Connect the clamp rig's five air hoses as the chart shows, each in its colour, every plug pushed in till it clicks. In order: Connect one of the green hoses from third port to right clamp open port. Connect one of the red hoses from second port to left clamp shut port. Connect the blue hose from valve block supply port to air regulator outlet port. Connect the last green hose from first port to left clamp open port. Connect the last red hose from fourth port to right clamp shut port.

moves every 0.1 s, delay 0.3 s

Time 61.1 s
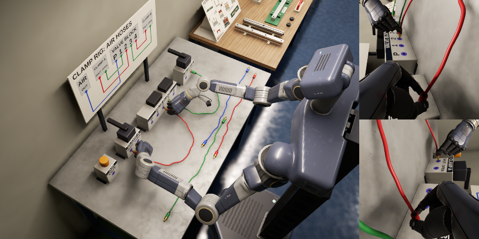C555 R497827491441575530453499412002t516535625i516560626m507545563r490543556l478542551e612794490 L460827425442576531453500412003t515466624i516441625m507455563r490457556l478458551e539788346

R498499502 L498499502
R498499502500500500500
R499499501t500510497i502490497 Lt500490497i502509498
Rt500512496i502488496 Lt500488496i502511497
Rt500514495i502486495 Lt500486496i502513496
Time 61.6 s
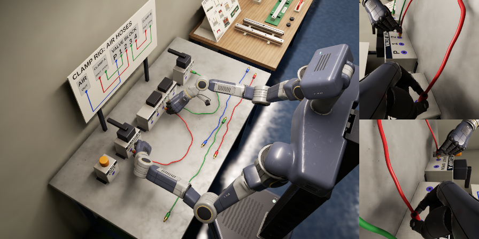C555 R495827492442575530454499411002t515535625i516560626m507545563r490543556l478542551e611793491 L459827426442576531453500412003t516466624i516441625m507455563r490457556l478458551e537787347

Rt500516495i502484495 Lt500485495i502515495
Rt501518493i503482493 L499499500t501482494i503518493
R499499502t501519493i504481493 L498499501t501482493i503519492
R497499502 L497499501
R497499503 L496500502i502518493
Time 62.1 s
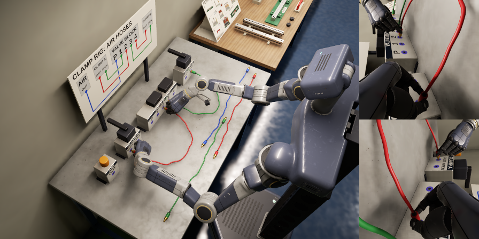C555 R495827492442575530454499411002t516536624i516560626m507545563r490543556l478542551e610793491 L459827426442576531453500412002t516465624i516441626m507455563r490457556l478458551e537787347

R497499503 L496500502
R496500503 L495499502
R495500503 L495500502
hold
hold
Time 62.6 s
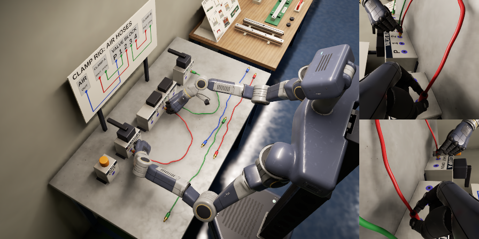C555 R495826492442576530454499411001t517536624i519560626m507545563r490543556l478542551e609792491 L458826427442576531453500412002t516465624i516441626m507455563r490457556l478458551e536786348

hold
R498499501t500514495i500484494 L498499500t499487496i502514495
R499499500t500505499i500495499 L499499499t500495499i501505499
R500500500t500499500i500501500 L500499499t500501500i500499500
R501500500t500498500i501502500 L501499499t500502500i500498500
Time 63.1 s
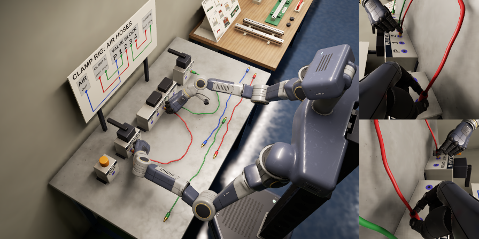C555 R494826493442576530454499411001t517536624i519560626m507545563r490543556l478542551e609791491 L457827427443576531452500412002t516465624i516441626m507455563r490457556l478458551e535786349

R505500497t499497500i500503500 L505500497t500503500i499497500
R509501494t500501500i500499500 L510501494t500499500i500501500
R510501493t500498500i500502500 L512500494t500501500i500498500
R509500493t498505499i497495499m500499511r500497510l501497508 L510499495t499496500i501506499m499501511r501503510l501503509
R506500496t498501499i497493499 L506500497t499495500i501507499e500499496
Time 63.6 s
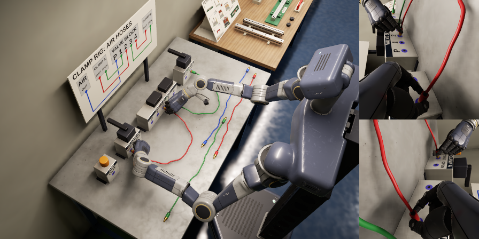C555 R494827492442575530453499412006t517533625i519563626m507545563r490543556l478542551e610792491 L457827427442576531453500412006t516468624i515438626m507455563r490457556l478458551e537787348

R503500499t499500500i498494500r500498508 L503500498r500502508
Ri500495500l500500502 Lt499496500i500505500m500500503
Ri500494500 Lt499500500i500501500
Rt500501500i500496499 L501499500t500493498i501507498m500500499l500500499
R501499500t500506498i501494497m500500499r500500499l500500499 Lt501487496i502513496m500500497r500500497l501500497
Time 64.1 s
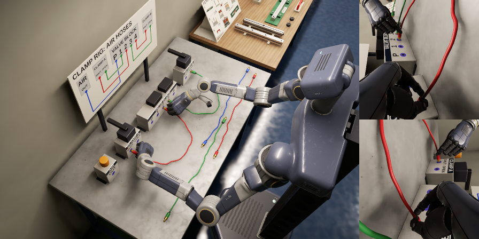C555 R498827490441575530453499411001t515534624i516557626m507544573r490540565l479539559e613795489 L461827424442575531453500412000t516464624i516443625m506456573r490460565l479461559e540789345

Rt501514496i502488495m500500497r500500497l501500497 Lt502484495i503516494
Rt502516495i503485494 Lt501484495m500500497r500500497l501499497
Rm500500497r500500497l501501497 Lm500500497r500500497l501500497
Rm500500497r500500497l501500498 Lm500500497l500500498
Rm500500497l500500498 Li502516494m500500497r500500497l500500498
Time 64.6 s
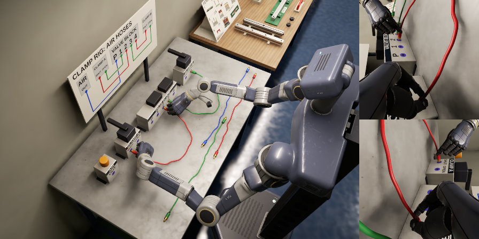C555 R498827490442575530453499411000t515535624i516554625m507544573r490540564l479539558e613795489 L461827425442576531453500412000t516463625i516445626m506456572r490460563l479461557e540789345

Rm500500497r500500497l500500498 Lm500500497r500499497l500500498
Rm500500497l500500498 Lt501484494m500500497l500499498
R502499499m500500497r500501497l500501498 Lm500500497r500499498l500499498
Lm500500497r500499498
Rm500500497l500501499 Lm500499498l500499499
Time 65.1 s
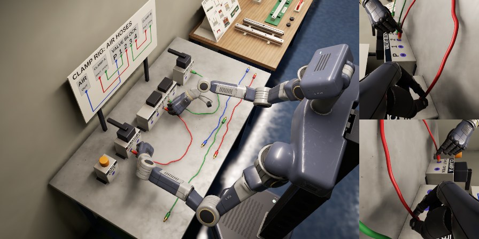C555 R497827490441575530453499411000t516536624i518553626m507544568r490540560l479539554e613794489 L461827424442576531453500412000t516463625i517445626m506456567r490460559l479461554e540789345

Rm500501498r500501499l500501499 Lm500499498r500499499l500499499
Lr499499499l500499499
R501499499 L500499500r499499499
R500498499r499501499l500501499 L500497501r500499499
R498497500 L498497502
R496497502 L496497504500500500500
R495498504 L494498504
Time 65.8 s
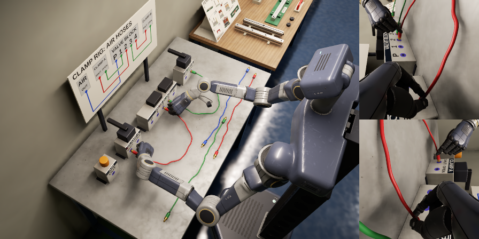C555 R497827490442575530453499411000t516536624i518553626m507545563r490541557l478541552e613795489 L461827424442576531453500412000t516463625i517445626m506455563r490458556l478459551e540789345

R493498506 L492498505
R492499507 L490499505
R491499508 L489499505
R489498510 L487499506
R488498511 L486498507
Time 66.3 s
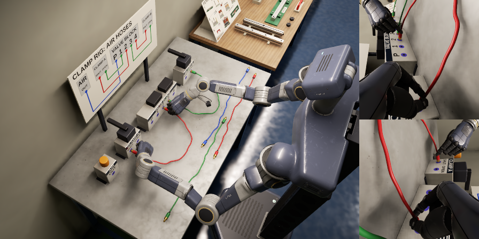C555 R496826489442576530454499411000t517536624i518553626m507545563r490542556l478542551e611793490 L461826425443576531453500412000t516463625i517446626m506455562r490457556l478459551e538787346

R488498511 L488499506
hold
hold
hold
R494500506t497512496i500487495l500499501 L492500504t497486495i501513495m500500501r500500501l500500501
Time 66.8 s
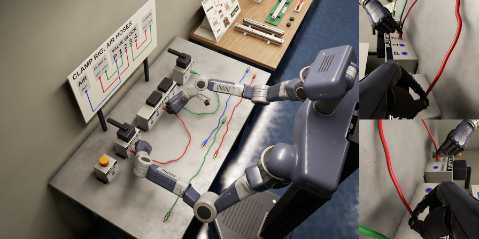C555 R495826491442576529454499411000t519536624i518554626m507545563r490542556l478542551e608791491 L459826426444577531452500412000t518463625i517445626m506455562r490457556l478459551e535786348

R496500504t496503498i499497498m500499504r500499504l501498502 L495500502t496496498i500502498m500500504r500501504l501501503
R498500502t496493500i498510500m500499508r500498508l501499505 L498500501t496508499i499491499m500501508r500502508l501502507
R501498500t496490501i498515500m500500508l501499505 L501498500t496512500i499487500r500501506l500501504
R508490497t496489501i497516500m500500502l500499503 L507492496t496512500i498485500l500501502
R518481493500501500500i499508500m500500502r500500502l500500502e514505502 L516485493500499500500i499491500m500500502r500500502l500500502
R532473494501506500500t500498500i500502500m499500502r500500502l500500502 L525478492500495501500t499502500i499498500m500500502
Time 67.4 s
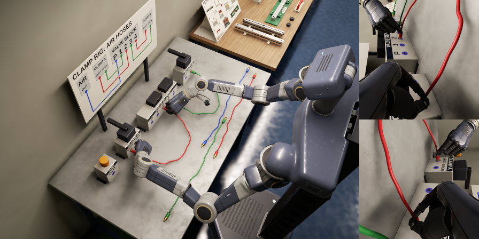C555 R495826491442576530454499411000t518534624i517555625m507544567r490541560l478540553e609792490 L459826426443576531452500412000t518464624i517444625m506456567r490459560l479460554e536787347

R544471501501513500500i500499500 L532477494499490501500m500500502r500500502
R551480518501518501500m500500502 L537481500499485501500t501499500m500500502r500500502l500500502
R553492534501522500500t500501500l500500501 L540487507500481501500i500501500m500500502r500501501
R553499543501523500500 L541493514500479501500
R553502545501523500500m500500501 L540498517499479501500l501500500
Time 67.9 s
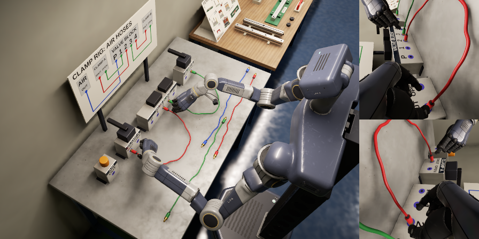C555 R507816490445575536445500416017t515524625i515569625m506544572r490540565l478540558e621798488 L468818423440576526460499408017t514475624i515431625m506456572r490459565l478460558e545792341

R553503545502523499500l501499501 L540500518499479501500
R553503545502523499500 L540501517500479502500
R553502546502524500500 L540502516500479502500
R553502546502524500500 L540502516499478502500
R552503545501523499500 L540502517499478502500
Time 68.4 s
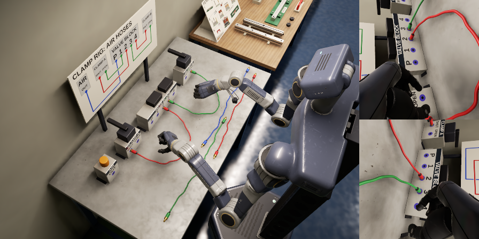C555 R537814512464574557416501446016t515525625i515569625m506544574r490540566l478540559e638807469 L490815429433575500497498400016t515475624i515431625m506456574r490460566l479461559e565804348

R552503545501523499500 L539502517499479502500
R552502545502523500500 L537501517499479502500
R552502545502523500500 L537501517500478501500
R552502545501523500500 L539501517500478501500
R552502546502523500500 L539502517500479502500
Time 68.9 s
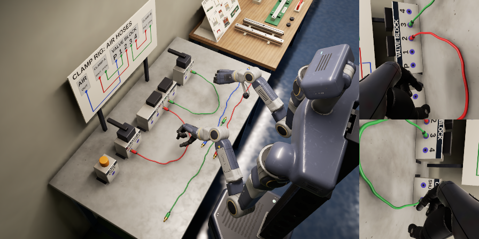C555 R567815538493572569401501488016t515525625i515569625m506544574r490540566l479539560e641808456 L512816438436572473537498407016t515475624i515431625m506456574r490460566l479461559e571807358

R552504546502523500500 L538507517500479502500
R549507543502522500500 L536513515500480501500
R538516533501516500500 L527518511500484500500
R526525521501510499500e504499505 L516523506500489500500
R513524509 L507522501500494500500
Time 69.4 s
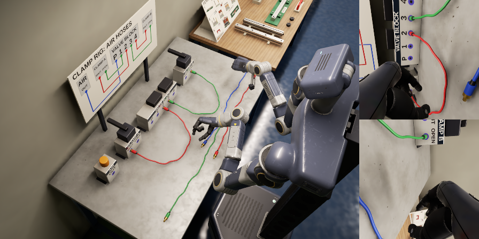C555 R597817565523570567405500532016t515525625i515569625m506544574r490540566l479539560e640808460 L533818447450570449571500430016t515475624i515431625m506456574r490460566l479461559e559800381

R503519500 L502517499
R499511497 L501509498
hold
hold
hold
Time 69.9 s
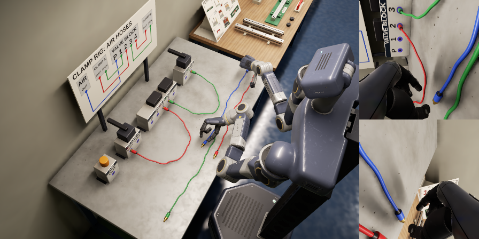C555 R610828575535570563412501548016t515525625i515569625m506544574r490540566l479539560e641808462 L542829450460569440583500444016t515475624i515431625m506456574r490460566l479461559e563798391

L500500499
hold
R499498498
hold
hold
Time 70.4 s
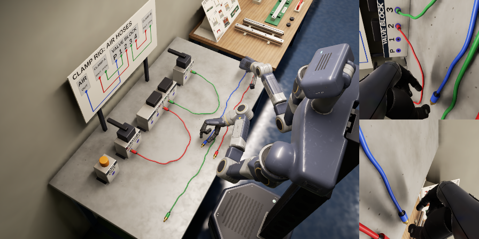C555 R610830575535569563412501548016t515525625i515569625m506544574r490540566l479539560e641808462 L542829450460570441583500444016t515475624i515431625m506456574r490460566l479461559e563798391

R500499499
hold
R501500499t500501500 L501500499t500501500
R503506498499501501500t501505499i501496499m500500499l500500499 L502506497501500499500t500496499i501505499
R504512497499501502500t500502500i500497500m499500500l501500500 L503512496t500498500i500503500
R503513498t500505499i500496499l500500499 L502514496501500500500t500496499i500504499
R502512498t500502500i500499500m500500501l500500501 L501512498t500500501i500501501
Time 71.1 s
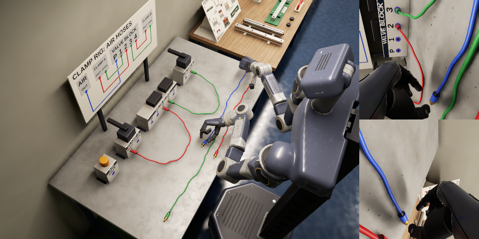C555 R609830575534570563412500548016t515526624i515569625m506544574r490540566l479539560e641808462 L542830450460570441583500444016t515475624i515431625m506456574r490460566l479461559e563798391

R501509499t500503500i500497500 L500508499t500498501i500503501
R500505499t500502501i500498501 L500505499t500498501i500503501
Rt500503501i500497501 Lt500495500i500507500
Rt500504500i500496500 Lt500494500i501508500
Rt501506500i501494500 Lt500494500i501509499
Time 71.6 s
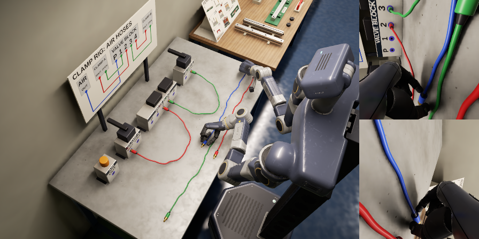C555 R610836575534571562412499548008t515531624i515565625m506544574r490540566l479539560e641808460 L543836450460570441583500444011t515472625i515436626m506456574r490460566l479461559e565800389

Rt501506500i501493500 Lt500495500i501511499
Rt501503500i501493500 Lt501497499i502509498
Rt501507497i501492497m500500499l500500499 Lt502490497i503515495m500500498r500500498l500500498
R502501499t502514495i503485494m500500497r500500497l501500497 L501501498t502483493i504521491m500500497r500500497
R502499499t503520492i504480491 L501500498t502480493i504522491m500500497l500500497
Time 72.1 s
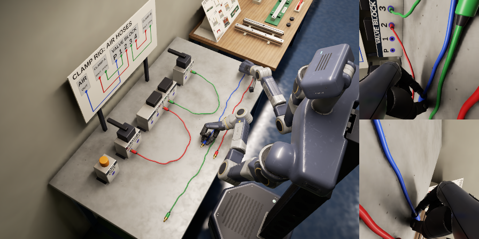C555 R610836575534570563412499548003t514535625i515562627m506544574r490540566l479539560e641808460 L543836450460571442583501444003t514467625i515440627m506456574r490460566l479461559e565799389

R501495499t502518493m500500497r500500497l501501497 L501496498t502480493i504522491m500500497r500500497
R501489499t502519493i503481493m500500497r500500497l501500497 L502490498m500500497r500500497l501499498
R500478499t501513496i501486496m500500497l501500498 L501479498t502483494i502519493m500500497r500500497l501499498
R500471498t501509497i500491497m500500497r500500497l500500498 L500472498t501489497i502513496m500500497r500500497l500499498e492495504
R501480498m500500497r500501497l500500498 L500480498t501490497i502511497m500500497l500500498
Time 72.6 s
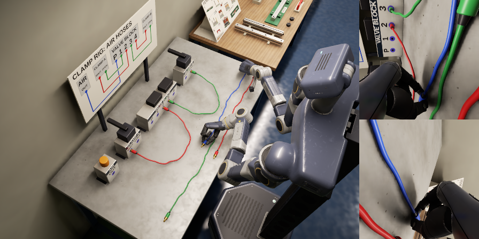C555 R610835575534571562412500548001t515536624i517560626m506544571r490540563l479540556e641808460 L543835450460571442583500444002t515466624i516442626m506456570r490460562l479460556e565800389

R501493499m500500497l500500498 L500493499m500500497r500499497l500500498
Rt502510497m500500497r500501498l500501498 Li502512496m500500497l500499498
R500499499
Rm500500497r500501498l500501499 Lm500499498r499499499l500499499
hold
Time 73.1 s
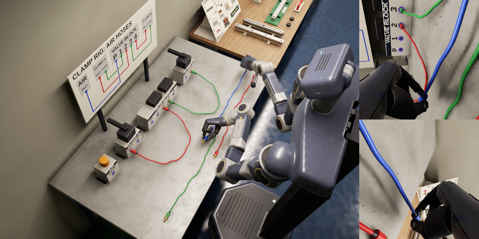C555 R610827575534571562412500548002t514535624i516560626m507544566r490540558l479540553e641808462 L543826449460571442583500444003t515466624i516442627m506456565r491460558l479459553e562798390

L500500498
Rm500501500r500502499l500501499 L499500497r500498499
hold
hold
hold
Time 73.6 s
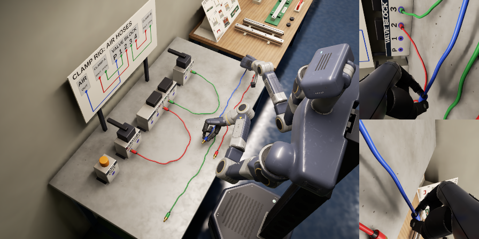C555 R610826575534571562412500548002t515535624i516560626m507544563r490541557l478541552e641808462 L543827449460571441583500444003t515467625i516442626m506455563r490458556l478458552e562798390

hold
R496490501500497500500 L497493500500503499500
R489480503500494500500 L493487502499506497500
R478474497500491500500t501511497i502490497 L488481502498508496500
R469474487499488500500t500510497i501491497 L482478499498510495500
R462482472499485500500 L475480492498513493500
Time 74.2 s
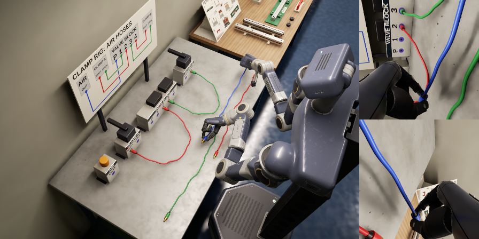C555 R609824575532571563411500545002t515535624i516560626m507545563r490543556l478542551e641808463 L542825450459571443581499441003t515467625i516442626m506455563r490457556l478458551e562798390

R459490460500484500500i502490497 L469484484498514493500t502488496
R459496454500483500500 L467491478499515493500t502486496i502514496
R459499454499483500500i501490497 L467496475499515493500t502484495i503516495
R459500454499483500500t502509497 L467498473500515494500t502483494i503518493
R460500455499483500500 L466499472500515494500t502481494i503520492e508508466
